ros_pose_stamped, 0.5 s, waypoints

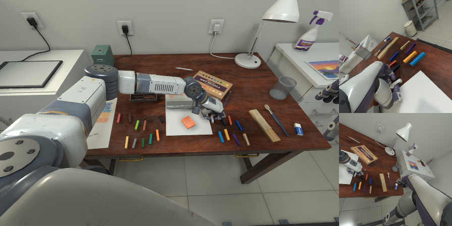R 449 -168 1080, 0 0 -100, 100 0 0, 96, tips 15 -12 123, 21 106 124, 4 106 125, -13 107 122, -28 104 102. L 586 53 752, 4 -10 -99, -40 91 -11, 6, tips 18 -32 106, 18 -62 108, 7 -43 74, -10 -40 66, -21 -39 60. Base. Camera 117 36 1326, 55 30 -78, 47 -88 0
right_pose: {position: {x: 0.4495, y: -0.1680, z: 1.0803}, orientation: {x: -0.707, y: -0.707, z: 0.000, w: 0.000}}
right_gripper: {position: 0.0960}
right_thumb: {thumb_x: 0.0150, thumb_y: -0.0120, thumb_z: 0.1231}
right_index: {index_x: 0.0211, index_y: 0.1056, index_z: 0.1242}
right_middle: {middle_x: 0.0040, middle_y: 0.1063, middle_z: 0.1253}
right_ring: {ring_x: -0.0125, ring_y: 0.1067, ring_z: 0.1216}
right_little: {little_x: -0.0281, little_y: 0.1044, little_z: 0.1022}
left_pose: {position: {x: 0.5861, y: 0.0532, z: 0.7516}, orientation: {x: -0.204, y: 0.978, z: -0.052, w: 0.009}}
left_gripper: {position: 0.0058}
left_thumb: {thumb_x: 0.0176, thumb_y: -0.0319, thumb_z: 0.1063}
left_index: {index_x: 0.0180, index_y: -0.0623, index_z: 0.1076}
left_middle: {middle_x: 0.0065, middle_y: -0.0432, middle_z: 0.0737}
left_ring: {ring_x: -0.0101, ring_y: -0.0400, ring_z: 0.0660}
left_little: {little_x: -0.0211, little_y: -0.0388, little_z: 0.0599}
base: {forward: 0.0000, left: 0.0000, turn_left: 0.000}

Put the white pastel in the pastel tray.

right_pose: {position: {x: 0.4493, y: -0.1681, z: 1.0804}, orientation: {x: -0.707, y: -0.707, z: 0.000, w: 0.000}}
left_pose: {position: {x: 0.5862, y: 0.0530, z: 0.7518}, orientation: {x: -0.203, y: 0.978, z: -0.052, w: 0.009}}
left_gripper: {position: 0.0000}
left_thumb: {thumb_x: 0.0176, thumb_y: -0.0369, thumb_z: 0.1063}
left_index: {index_x: 0.0187, index_y: -0.0532, index_z: 0.1078}
left_middle: {middle_x: 0.0065, middle_y: -0.0433, middle_z: 0.0739}
left_ring: {ring_x: -0.0103, ring_y: -0.0400, ring_z: 0.0655}
left_little: {little_x: -0.0207, little_y: -0.0389, little_z: 0.0600}
base: {forward: 0.0001, left: -0.0001, turn_left: 0.000}
